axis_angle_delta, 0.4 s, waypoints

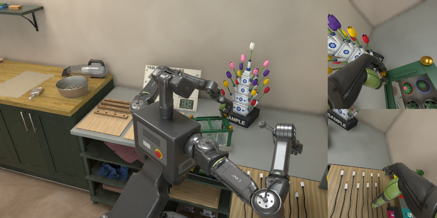R 333 -419 254, 0 0 -100, 100 0 0, 96, tips 15 -12 123, 21 106 124, 4 106 125, -13 107 122, -28 104 102. L 536 35 165, 1 1 -100, -91 42 0, 17, tips 15 -31 124, 24 -63 125, 6 -64 125, -10 -41 60, -22 -40 54. Base. Camera -652 -740 1065, 57 63 -53, 74 -67 -1

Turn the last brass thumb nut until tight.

right position: 0.0 0.0 0.0; thumb: 0.0 0.0 0.0
left position: 0.1 0.0 0.0; rotation: 0.00 0.01 -1.00 36.8; gripper: 0.2; thumb: 0.0 -0.5 -0.1; index: -0.1 0.3 -0.1; middle: 0.0 0.2 -0.1; ring: 0.0 0.0 0.0; little: 0.0 0.0 0.0
base: 0.0 0.0 0.0
